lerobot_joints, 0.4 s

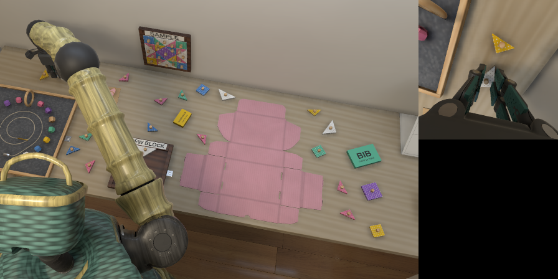R joints 114 -9 12 60 -10 -54 -50, 946 -16 847, 0 0 -100, 93 -37 0, 21. Torso joints 605. Base. Camera -234 -212 2251, 44 -18 -88, -33 -94 3
{"j1.pos": 114.0, "j2.pos": -8.5, "j3.pos": 12.0, "j4.pos": 60.0, "j5.pos": -9.6, "j6.pos": -54.2, "j7.pos": -50.1, "grip.pos": 19, "t1.pos": 605.0, "forward.pos": 0.0, "left.pos": 0.0, "turn_left.pos": 0.0}

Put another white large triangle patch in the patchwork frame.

{"j1.pos": 112.7, "j2.pos": -8.6, "j3.pos": 11.8, "j4.pos": 59.5, "j5.pos": -9.7, "j6.pos": -53.4, "j7.pos": -50.1, "grip.pos": 6, "t1.pos": 605.0, "forward.pos": -0.1, "left.pos": 0.0, "turn_left.pos": 0.0}
